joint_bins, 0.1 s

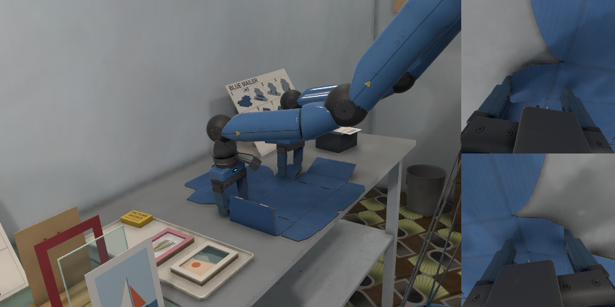R joints -25 30 55 5 -82 31, 562 32 24, 1 11 -99, -11 -99 -11, 80. L joints 14 31 54 6 -87 -20, 593 319 24, -1 -11 -99, -10 -99 11, 80. Torso joints 759. Base. Camera -24 1159 535, 56 -76 -33, -82 -57 -8

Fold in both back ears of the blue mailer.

131 127 134 138 126 124 214 129 130 129 135 121 128 214 128 128 128 128
